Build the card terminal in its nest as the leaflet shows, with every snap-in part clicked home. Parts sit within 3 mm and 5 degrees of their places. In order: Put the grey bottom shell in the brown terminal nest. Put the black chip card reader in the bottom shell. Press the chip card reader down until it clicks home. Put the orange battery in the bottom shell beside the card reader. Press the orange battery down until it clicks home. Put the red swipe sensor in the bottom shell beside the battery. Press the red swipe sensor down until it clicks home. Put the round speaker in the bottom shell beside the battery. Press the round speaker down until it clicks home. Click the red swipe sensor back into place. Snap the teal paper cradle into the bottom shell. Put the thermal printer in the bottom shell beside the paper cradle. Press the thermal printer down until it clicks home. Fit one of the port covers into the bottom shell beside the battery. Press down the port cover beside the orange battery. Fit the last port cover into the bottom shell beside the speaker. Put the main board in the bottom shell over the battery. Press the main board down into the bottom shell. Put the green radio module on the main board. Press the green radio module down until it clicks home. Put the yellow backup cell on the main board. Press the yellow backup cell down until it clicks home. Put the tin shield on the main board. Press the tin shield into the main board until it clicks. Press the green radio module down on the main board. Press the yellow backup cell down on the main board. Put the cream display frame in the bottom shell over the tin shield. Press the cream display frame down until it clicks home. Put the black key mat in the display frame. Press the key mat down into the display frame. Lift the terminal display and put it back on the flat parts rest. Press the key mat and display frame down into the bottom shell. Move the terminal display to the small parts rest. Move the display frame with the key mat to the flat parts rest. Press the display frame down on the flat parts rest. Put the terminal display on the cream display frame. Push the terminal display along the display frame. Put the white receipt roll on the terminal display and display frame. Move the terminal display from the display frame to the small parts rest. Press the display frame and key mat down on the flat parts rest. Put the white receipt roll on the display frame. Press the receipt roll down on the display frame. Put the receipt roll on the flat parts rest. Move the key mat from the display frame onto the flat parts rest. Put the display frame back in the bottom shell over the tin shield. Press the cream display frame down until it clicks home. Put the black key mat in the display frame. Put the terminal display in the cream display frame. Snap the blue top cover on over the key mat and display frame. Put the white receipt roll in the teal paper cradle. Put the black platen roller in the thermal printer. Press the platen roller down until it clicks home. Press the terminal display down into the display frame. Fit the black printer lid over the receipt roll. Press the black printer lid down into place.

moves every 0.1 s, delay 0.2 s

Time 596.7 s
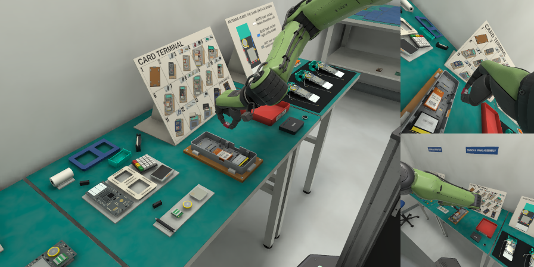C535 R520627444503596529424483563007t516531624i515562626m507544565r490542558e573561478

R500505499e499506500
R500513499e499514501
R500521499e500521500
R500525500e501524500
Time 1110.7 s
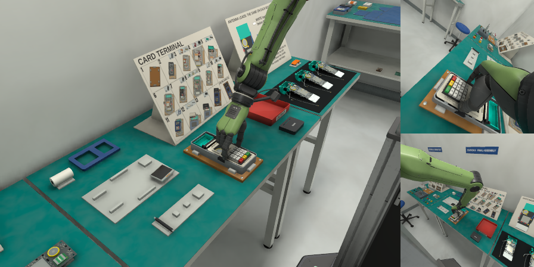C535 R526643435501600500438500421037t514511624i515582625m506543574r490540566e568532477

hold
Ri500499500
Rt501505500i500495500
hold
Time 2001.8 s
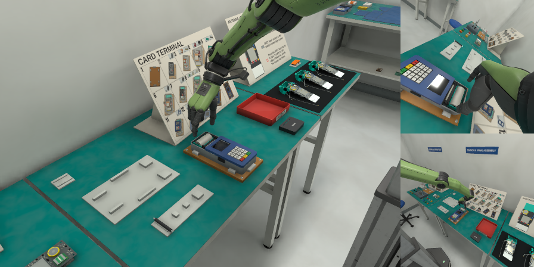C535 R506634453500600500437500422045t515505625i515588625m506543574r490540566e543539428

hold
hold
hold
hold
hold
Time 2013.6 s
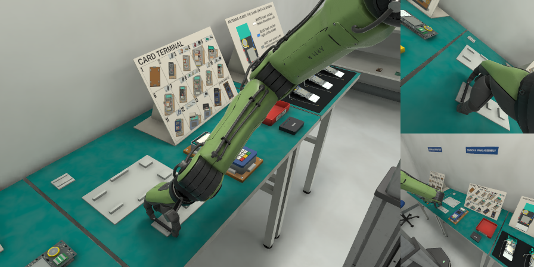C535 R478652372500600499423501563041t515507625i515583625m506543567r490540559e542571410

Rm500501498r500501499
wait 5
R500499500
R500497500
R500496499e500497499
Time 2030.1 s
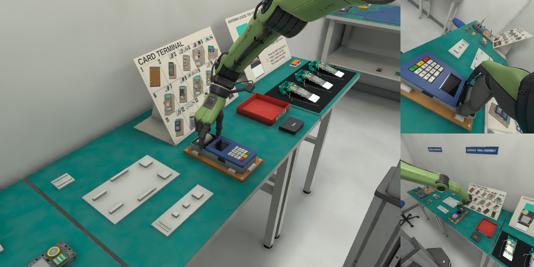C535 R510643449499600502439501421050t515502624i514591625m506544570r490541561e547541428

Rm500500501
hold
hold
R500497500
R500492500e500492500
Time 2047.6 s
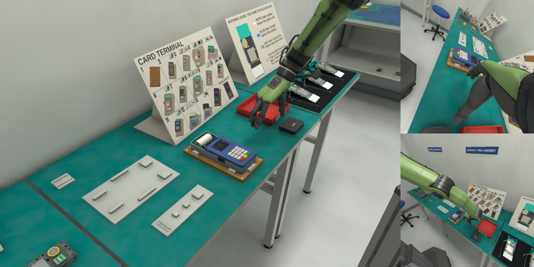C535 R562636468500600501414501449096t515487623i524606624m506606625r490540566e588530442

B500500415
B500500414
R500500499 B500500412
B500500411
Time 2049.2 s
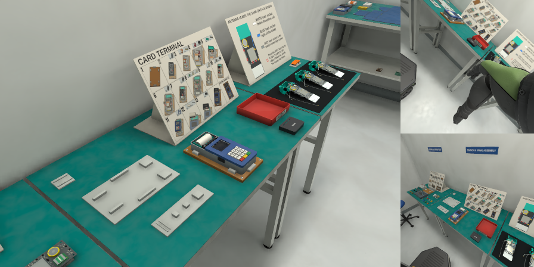C535 R689636450501600500409501541096t515487623i524606624m506606625r490540566e683530414

B500500449
B500500455
R499499501 B500500462
B500500467
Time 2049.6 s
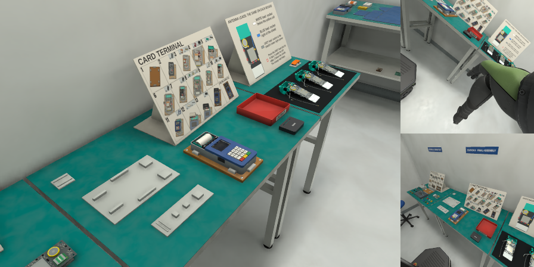C535 R707636434501600500417501556096t515487623i524606624m506606625r490540566e695530400

B500500474
R499500500 B500500481
B500500489
B501500495
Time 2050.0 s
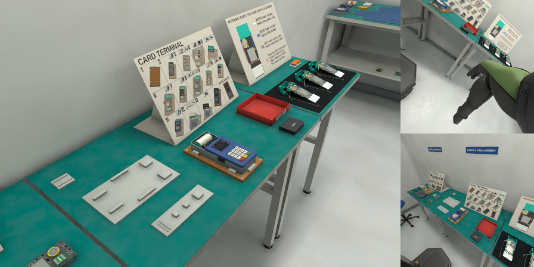C535 R716636424501600500423501564096t515487623i524606624m506606625r490540566e700530391

B508500499
B520500500
B535500500
B548500500
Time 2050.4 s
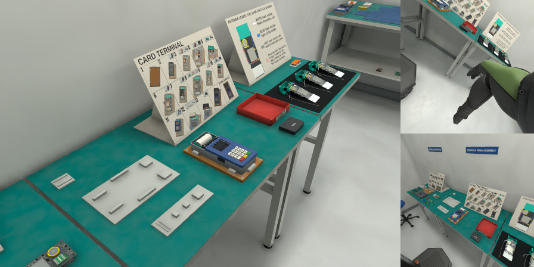C535 R717636423501600500425500566096t515487623i524606624m506606625r490540566e701530390

R496499504 B557500500
B562500500
B563500500
B559500500
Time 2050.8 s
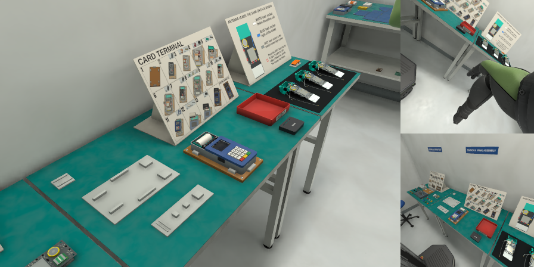C535 R704636436501600500425501566096t515487623i524606624m506606625r490540566e688530403

B551500499
B540500499
B527500500
hold
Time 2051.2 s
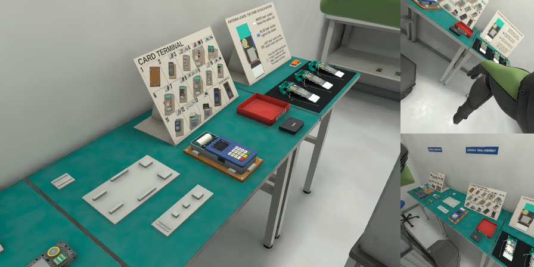C535 R687636454501600500425501566096t515487623i524606624m506606625r490540566e671530421

B502500508
B499500522
R500500499 B500500540
B500500554
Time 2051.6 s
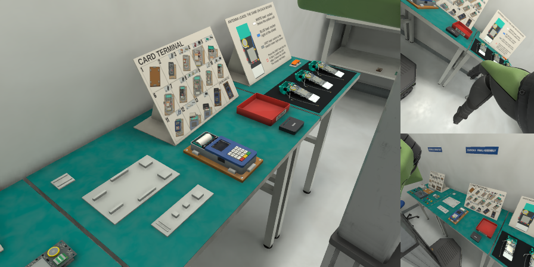C535 R682636459501600500424501565096t515487623i524606624m506606625r490540566e666529426

R496499504 B500500565
B500500571
R500499499 B500500574
B500500572
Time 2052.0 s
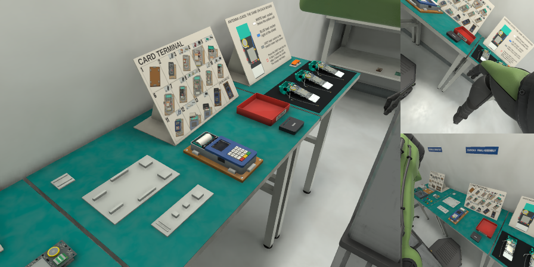C535 R669636474501600500416501554096t515487623i524606624m506606625r490540566e658530439

B500500567
B500500558
B500500545
B500500530
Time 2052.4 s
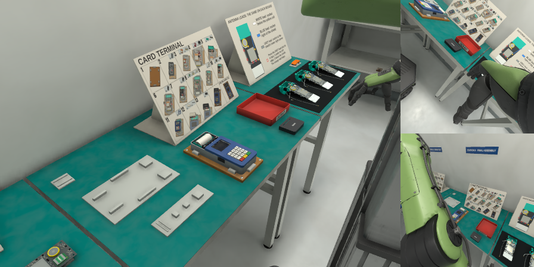C535 R646636491501600500407501536096t515487623i524606624m506606625r490540566e643529455

R502500498 B500500514
hold
hold
hold
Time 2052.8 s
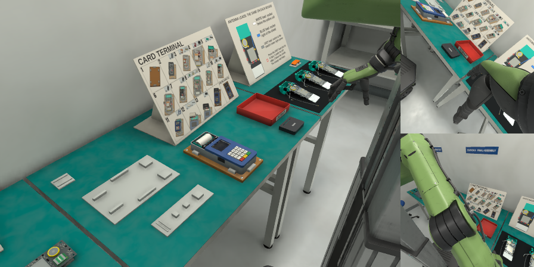C535 R635636498501600500404501526096t515487623i524606624m506606625r490540566e635529461

hold
hold
hold
hold
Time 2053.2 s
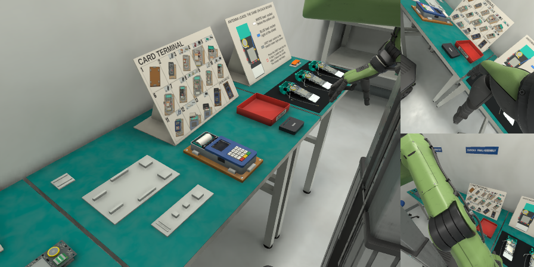C535 R635636498501600500404501526096t515487623i524606624m506606625r490540566e635530461

hold
hold
R496495500497501501500t500501500
R491490499493502501500i500499500m500499500
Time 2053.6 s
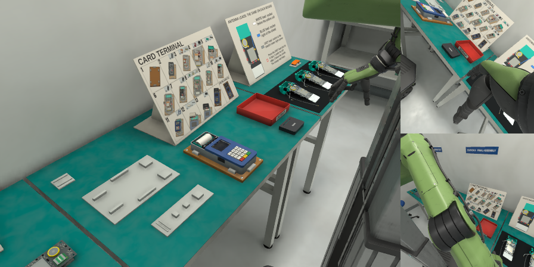C535 R635636498501600500404501527096t515487623i524606624m506606625r490540566e635530461

R484487498488504501500
R478487496486507501500
R476491494485509500500
R475495492486511499500t500501501m500499500
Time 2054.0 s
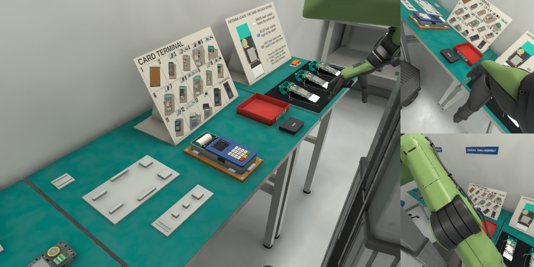C535 R630632496500599488405503531096t515489623i523601626m506606625r490540566e636525464

R474499493488513498500
R474502494489514498500i500504499
R475503495491515498500
R476504496492516498500
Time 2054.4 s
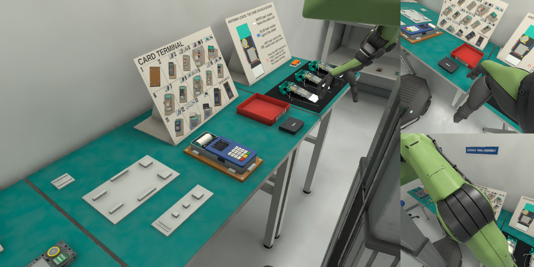C535 R619630493498595470411512545096t515489623i523601626m506605625r490540566e635518469

R477503497492516500500
R479501497492515501500
R480499497491515502500
R481498496490515501500
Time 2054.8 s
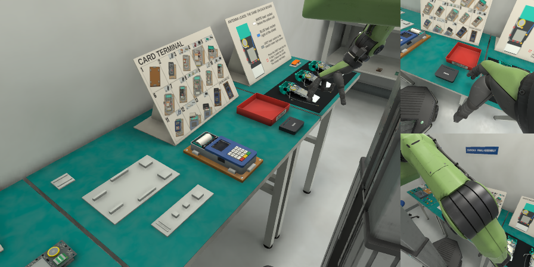C535 R609631490492591459424521561096t515490624i523604625m506605625r490540566e634517470

R480500496492515500500
R480503496494515497500
R480507497498515494500
R481510498502514492500
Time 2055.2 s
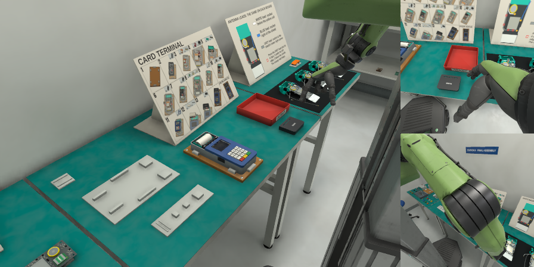C535 R600630489482585451438529573096t515490624i523604625m506605625r490540566e634517472

R483510498504513490500
R486508498506512489500
R488505498506512489500
R490502498507511489500
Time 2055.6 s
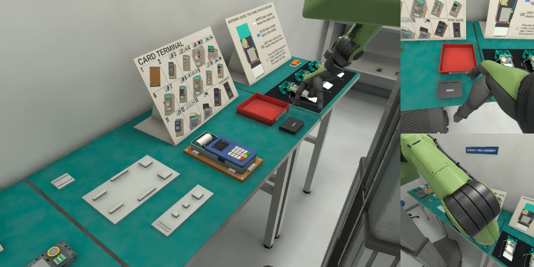C535 R592634488483589457458533585096t515490624i523604625m506605625r490540566e633517472

R491499497507511489500
R492496497507511489500
R493494496507511490500
R495492495507511490500
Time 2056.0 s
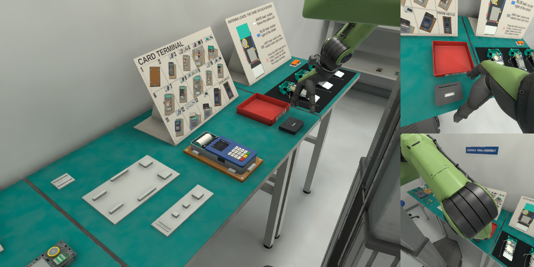C535 R588635488491594468478529593096t515490624i523604625m506605625r490540566e634519471

R496489495507511490500
R496487494508512490500
R496486494507514491500
R496486493507515493500
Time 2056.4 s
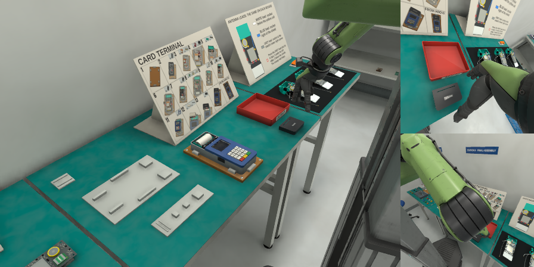C535 R586632487500598479497521598096t515490624i523604625m506605625r490540566e634521469

R494488494506515495500
R492493495505516499500
R490500497504517503500
R488505498503517505500
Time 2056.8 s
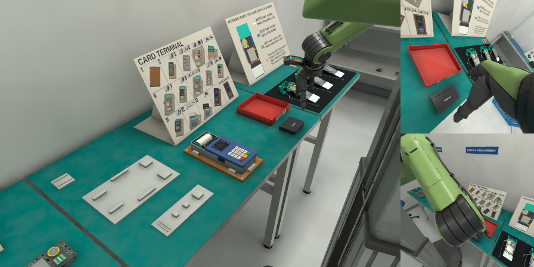C535 R583627485505599488519511598096t515490624i523604625m506605625r490540566e634526465

R488505498503516505500
R490502498503516504500
R496495497504516501500
R501488496505516498500
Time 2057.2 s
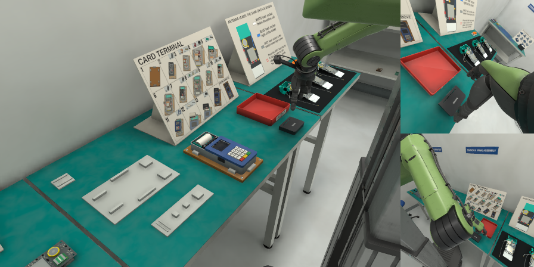C535 R578628485496600493542508591096t515490624i523604625m506605625r490540566e633534459

R502486495504513496500
R502488495503509496500
R502492497
hold
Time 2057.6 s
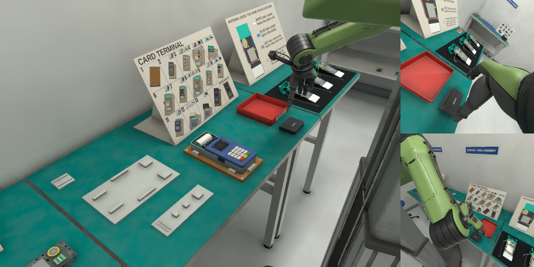C535 R578624484498600499559502580096t515490624i523604625m506605625r490540566e631539457

R501500500500500499500
R500500500
hold
hold
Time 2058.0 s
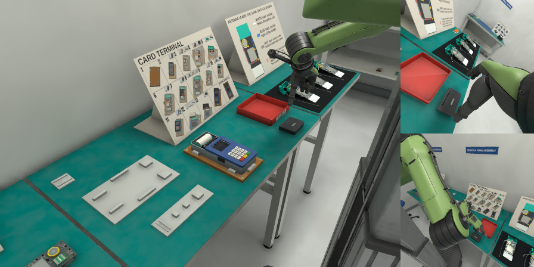C535 R579623484500600500561500579096t515490624i523604625m506605625r490540566e631539456

R500505500e500505500
R500513500e500512500
R500521499e500520499
R500526499e499525498
R499529499e499527497
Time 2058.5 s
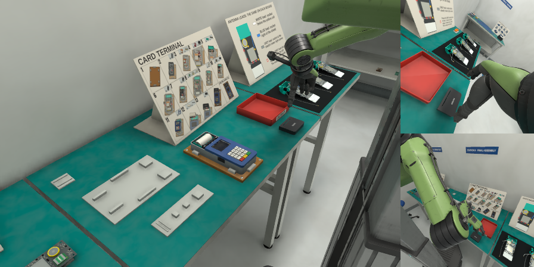C535 R579625484500600500561500579096t515490624i523604625m506605625r490540566e631542456

R499527500e499526498
R500524499e500523499
R500521499e501521501
R500516499e502518502
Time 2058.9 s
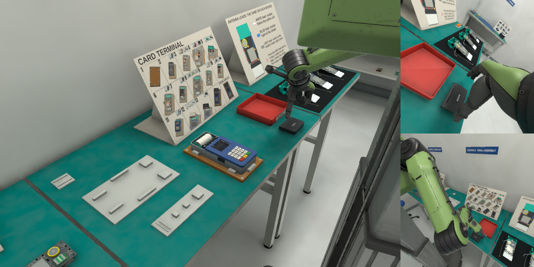C535 R579636484500600500561501579096t515490624i523604625m506605625r490540566e630552456

hold
hold
hold
hold
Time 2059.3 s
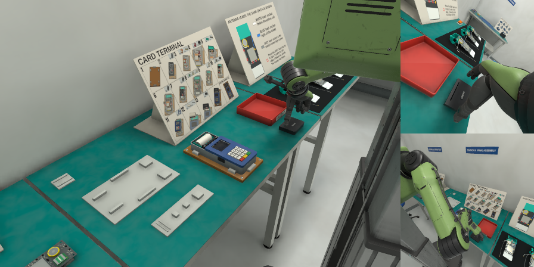C535 R579643483500600500561500579096t515490624i523604625m506605625r490540566e631560456

hold
hold
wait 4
R502502501
R503503501
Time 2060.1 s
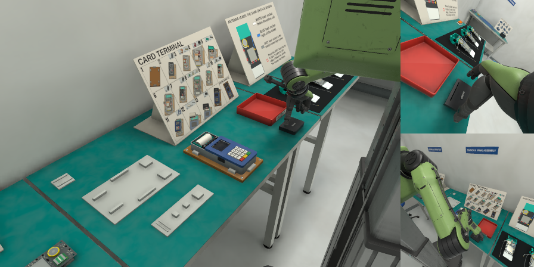C535 R579643483500600500561500579096t515490624i523604625m506605625r490540566e631559456

hold
hold
R500500500
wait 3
R500501500
R500502500
R500502500e500503500
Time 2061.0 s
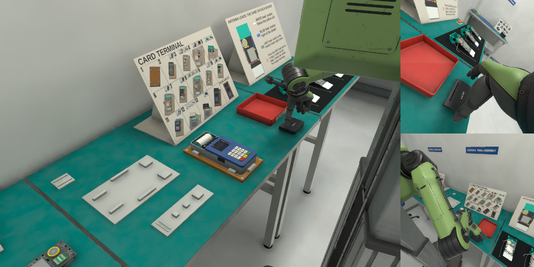C535 R579644484500600500561500579096t515490624i523604625m506605625r490540566e631559456

R500503500
R500504500e500504500
R500504500
R499504500e500505500
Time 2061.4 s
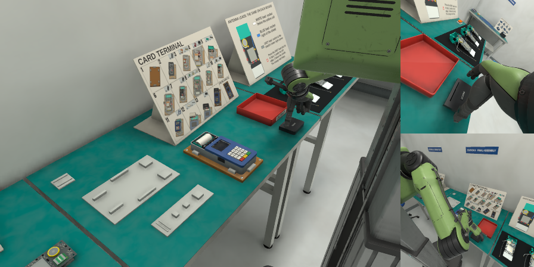C535 R580645484500600500561500579096t515490624i523604625m506605625r490540566e631560456

R499504499
R500505499e500506500
R500505500
R500505500e500506501
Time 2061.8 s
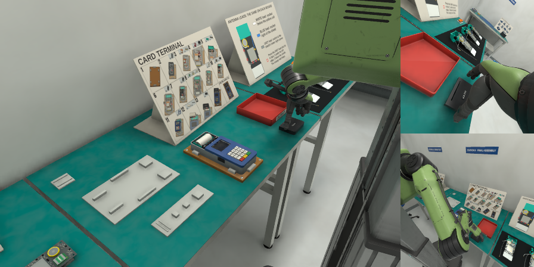C535 R579646484500600500561500579096t515490624i523604625m506605625r490540566e631562456

R500505500
R500505500e500505500
R500504500
R500504499e500505500
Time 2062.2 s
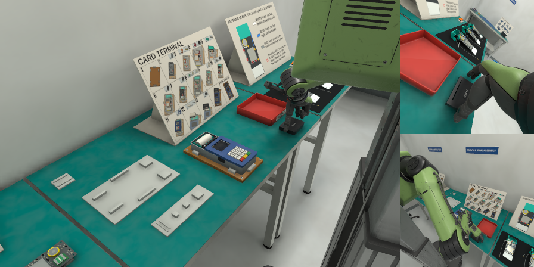C535 R579649484500600500561500579096t515490624i523604625m506605625r490540566e631564456

R500504499
R500503500
R500502500e500503500
R500502500
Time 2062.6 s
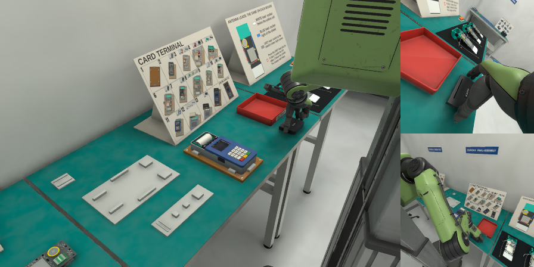C535 R580650484500600500561500579096t515490624i523604625m506605625r490540566e631566456

hold
R500500500
hold
hold
